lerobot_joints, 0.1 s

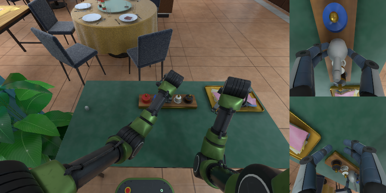R joints 19 15 127 -15 -103 -165, 487 -394 137, 0 0 -100, -74 68 0, 28, tips 0 -23 145, 12 22 146, -12 22 147. L joints -37 37 75 -18 -76 -154, 619 -151 65, 0 0 -100, 98 -17 0, 41, tips 0 29 145, 12 -29 147, -12 -29 146. Torso joints 528. Base. Head 0 52. Camera 109 -2 727, 61 0 -79, 0 -100 0
{"right_j1.pos": 19.3, "right_j2.pos": 14.6, "right_j3.pos": 127.0, "right_j4.pos": -15.2, "right_j5.pos": -103.5, "right_j6.pos": -165.4, "right_grip.pos": 22, "right_thumb_x.pos": 0.0, "right_thumb_y.pos": -22.8, "right_thumb_z.pos": 145.3, "right_index_x.pos": 11.5, "right_index_y.pos": 22.3, "right_index_z.pos": 146.4, "right_middle_x.pos": -11.5, "right_middle_y.pos": 22.3, "right_middle_z.pos": 146.6, "left_j1.pos": -37.5, "left_j2.pos": 37.4, "left_j3.pos": 75.0, "left_j4.pos": -17.7, "left_j5.pos": -76.3, "left_j6.pos": -154.0, "left_grip.pos": 32, "left_thumb_x.pos": 0.0, "left_thumb_y.pos": 29.1, "left_thumb_z.pos": 145.1, "left_index_x.pos": 11.5, "left_index_y.pos": -29.0, "left_index_z.pos": 146.6, "left_middle_x.pos": -11.5, "left_middle_y.pos": -29.0, "left_middle_z.pos": 146.5, "t1.pos": 528.1, "forward.pos": 0.0, "left.pos": 0.0, "turn_left.pos": 0.0, "pan.pos": -0.1, "tilt.pos": 52.0}

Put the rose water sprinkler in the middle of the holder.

{"right_j1.pos": 19.3, "right_j2.pos": 14.6, "right_j3.pos": 127.0, "right_j4.pos": -15.2, "right_j5.pos": -103.5, "right_j6.pos": -165.4, "right_grip.pos": 22, "right_thumb_x.pos": 0.0, "right_thumb_y.pos": -22.8, "right_thumb_z.pos": 145.3, "right_index_x.pos": 11.5, "right_index_y.pos": 22.4, "right_index_z.pos": 146.5, "right_middle_x.pos": -11.5, "right_middle_y.pos": 22.7, "right_middle_z.pos": 146.6, "left_j1.pos": -37.5, "left_j2.pos": 37.2, "left_j3.pos": 74.6, "left_j4.pos": -17.7, "left_j5.pos": -75.8, "left_j6.pos": -153.8, "left_grip.pos": 21, "left_thumb_x.pos": 0.0, "left_thumb_y.pos": 16.5, "left_thumb_z.pos": 141.6, "left_index_x.pos": 11.5, "left_index_y.pos": -18.1, "left_index_z.pos": 144.4, "left_middle_x.pos": -11.5, "left_middle_y.pos": -18.2, "left_middle_z.pos": 143.7, "t1.pos": 528.1, "forward.pos": 0.0, "left.pos": 0.1, "turn_left.pos": 0.0, "pan.pos": -0.1, "tilt.pos": 52.0}
